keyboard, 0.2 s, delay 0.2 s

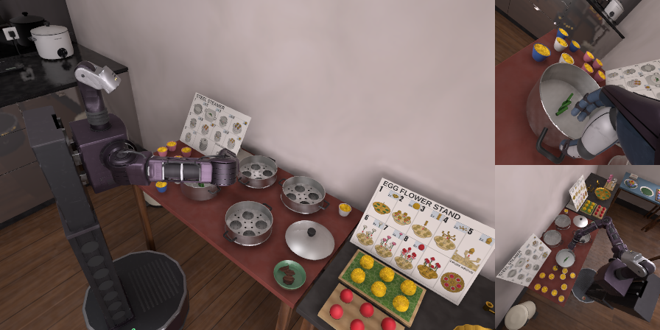R -121 924 1077, 0 100 -1, -62 1 79, 37, tips 13 14 105, 20 63 105, 5 64 106, -9 34 56, -18 33 50. Base. Camera 1044, 3 61 79, 100 -4 0

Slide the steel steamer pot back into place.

> f15 x11 middle 0 1 0
